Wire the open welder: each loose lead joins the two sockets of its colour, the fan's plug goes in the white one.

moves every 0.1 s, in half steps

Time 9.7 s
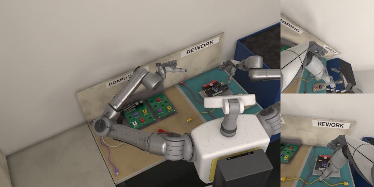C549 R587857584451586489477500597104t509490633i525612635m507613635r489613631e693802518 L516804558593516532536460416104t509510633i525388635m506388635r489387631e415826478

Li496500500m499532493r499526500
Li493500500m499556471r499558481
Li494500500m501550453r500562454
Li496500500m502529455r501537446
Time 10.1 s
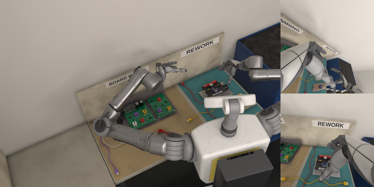C549 R587856584451586489477500597104t509490633i525612635m507613635r489613631e693802518 L516804558593516532536460416076t509510633i518388635m506448597r488453598e415826478

Lr502512465
Lr501502487
Lr501501493
Lm500501499
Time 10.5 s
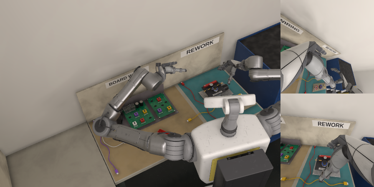C549 R587856584451586489477500597104t509490633i525612635m507613635r489613631e693802518 L516804558593516532536460416073t509510633i517390635m506453581r489457573e415826478

Ri498500500m499491500r500498500
Ri496500500m499468493r499474500
Ri493500500m499444471r499442481
Ri494500500m501449453r500438454
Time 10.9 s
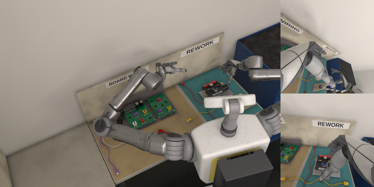C549 R587856584451586489477500597082t509490633i519612635m504564617r487567622e693802518 L516804558593516532536460416072t509510633i517390635m506453580r490457571e415826478

Rm502471455r501463446
Rr502488465
Ri499501500m500498490
Rr501499493
